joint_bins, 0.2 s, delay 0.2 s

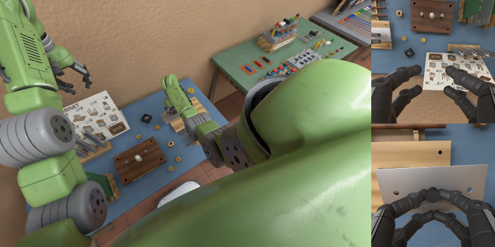R joints 8 22 14 52 147 107 49, 578 -265 861, 0 1 -100, 2 100 1, 11, tips 18 -13 145, 18 13 145, -18 6 143, -18 -5 142. L joints -12 47 65 5 110 159 32, 628 80 1261, 0 1 -100, 0 100 1, 36, tips 18 26 146, 18 -26 146, -18 -26 146, -18 26 146. Torso joints 841. Base. Camera 91 -38 1669, 39 -26 -88, -56 -83 0

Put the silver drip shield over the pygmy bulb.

107 116 136 142 121 141 145 0 128 128 128 128 128 128 128 128 128 128 128 128 128 128 128 128 128 128 128 73 128 128 128 128 128 128 128 128 128 128 128 128 128 128 128 128
